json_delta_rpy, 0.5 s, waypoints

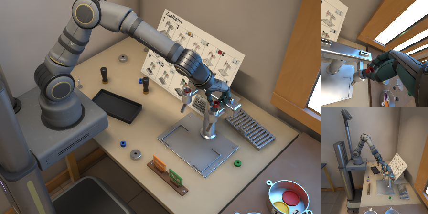R 402 -384 284, 0 0 -100, 80 -60 0, 15, tips 12 26 105, 20 53 105, 5 53 105. Base. Camera -339 -879 1198, 48 48 -73, 72 -70 1

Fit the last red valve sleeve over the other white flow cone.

{"arm": {"position": {"x": 0.9, "y": 2.5, "z": -19.1}, "grip": 0.01, "thumb": {"thumb_x": 0.5, "thumb_y": 7.2, "thumb_z": -1.7}, "index": {"index_x": -0.7, "index_y": -3.2, "index_z": -0.6}, "middle": {"middle_x": -0.1, "middle_y": -3.5, "middle_z": -0.9}}}
